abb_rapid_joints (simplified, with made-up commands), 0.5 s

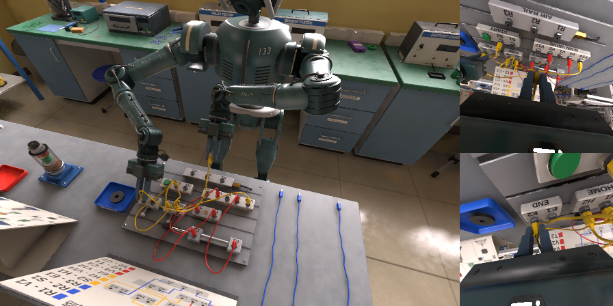R joints 68 52 -87 103 35 -58 67, 572 -243 65, 66 0 -75, 0 100 0, 13. L joints 101 5 -106 116 56 -87 116, 417 -39 163, 65 0 -76, 0 100 0, 13. Torso joints 386. Base. Camera 860 141 710, -65 -17 -74, -27 96 1
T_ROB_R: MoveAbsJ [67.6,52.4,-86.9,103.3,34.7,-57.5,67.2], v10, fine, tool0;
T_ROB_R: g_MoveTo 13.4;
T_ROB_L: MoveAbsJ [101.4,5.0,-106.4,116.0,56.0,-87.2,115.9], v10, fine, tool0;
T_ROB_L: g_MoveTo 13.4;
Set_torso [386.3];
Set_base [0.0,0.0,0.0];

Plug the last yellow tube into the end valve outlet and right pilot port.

T_ROB_R: MoveAbsJ [67.6,52.2,-86.9,103.3,34.8,-57.6,67.2], v10, fine, tool0;
T_ROB_R: g_MoveTo 23.4;
T_ROB_L: g_MoveTo 0.0;
